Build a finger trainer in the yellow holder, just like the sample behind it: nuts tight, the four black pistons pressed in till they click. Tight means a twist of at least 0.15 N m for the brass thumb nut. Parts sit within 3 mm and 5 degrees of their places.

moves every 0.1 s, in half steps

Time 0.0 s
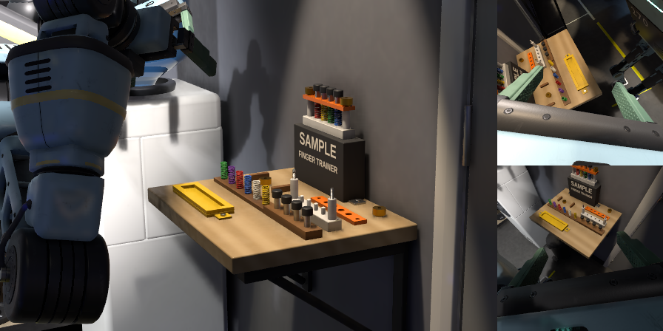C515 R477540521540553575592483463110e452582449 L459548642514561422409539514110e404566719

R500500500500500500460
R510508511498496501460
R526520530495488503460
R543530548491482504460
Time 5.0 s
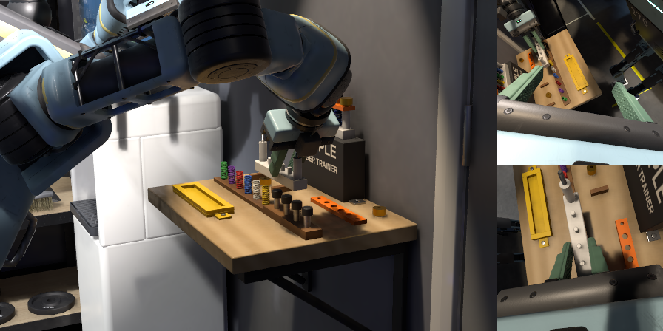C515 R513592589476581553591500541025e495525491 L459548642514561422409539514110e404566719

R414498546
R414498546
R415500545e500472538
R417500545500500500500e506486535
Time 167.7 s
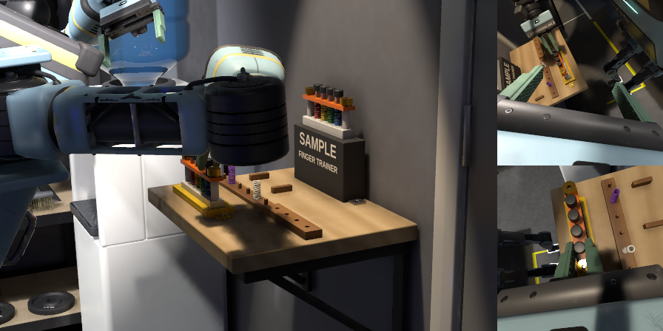C515 R484592599477579557592499539016e502551492 L445548650514561422409539514110e387565722

hold
R498498501
R500498500
R500492500
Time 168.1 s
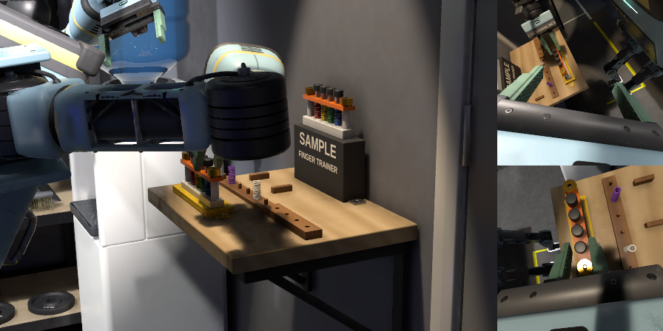C515 R484592599477580556592499539027e502549492 L445548650514561422409539514110e387565722

R498470496
R493444490500502500523
R486432480500514500500
R478432468500528500500
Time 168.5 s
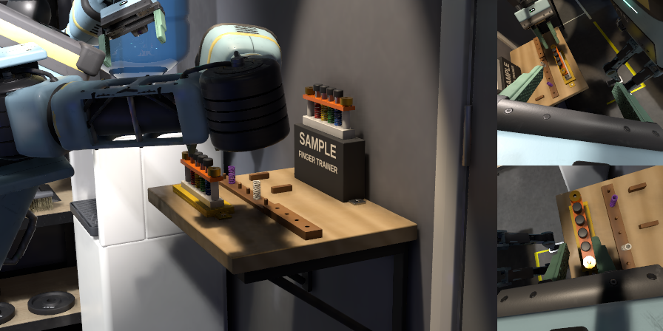C515 R482582597480580557594499535044e500545490 L445548650514561422409539514110e387565722

R471432458497534499500
R467432456497536499500e468448462
R473444462500530500500
R480460472500522500500
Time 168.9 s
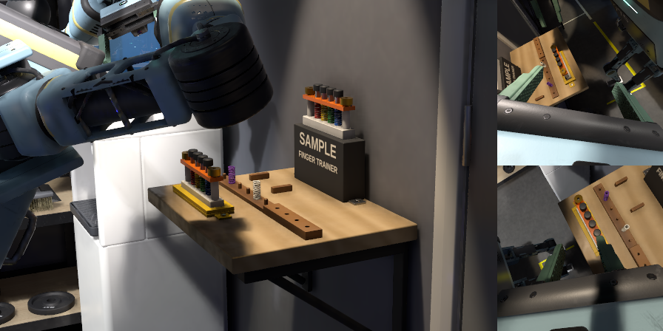C515 R476568588495580560599499510050e494535481 L445548650514561422409539514110e387565722

R490478485498512501500
R497492495
hold
hold
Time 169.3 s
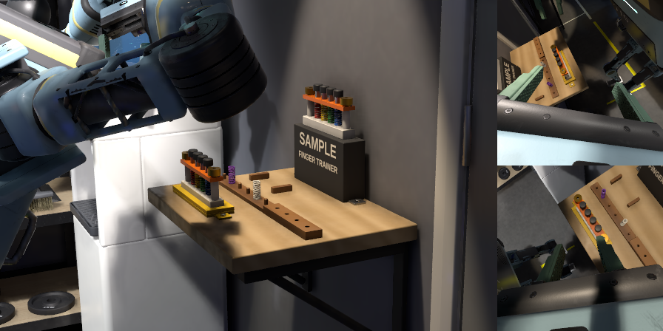C515 R474565586498580560600499505050e493533480 L445548650514561422409539514110e387565722

hold
hold
hold
hold
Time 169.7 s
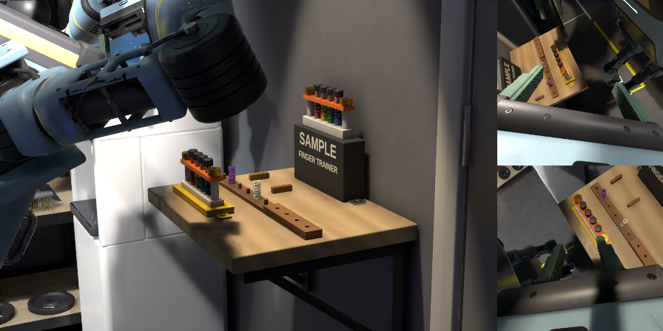C515 R474565586497580560600500505050e493533480 L445548650514561422409539514110e387565722

hold
hold
hold
hold
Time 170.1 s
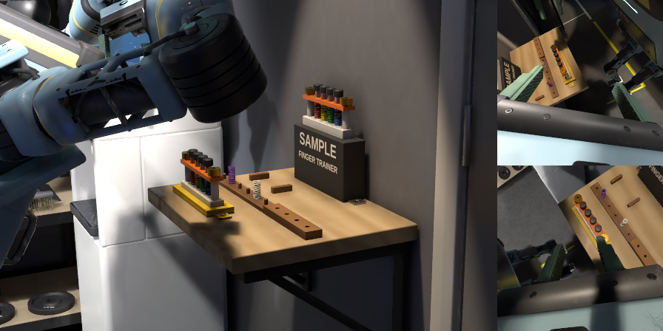C515 R474565586497580560600500505050e493533480 L445548650514561422409539514110e387565722

done
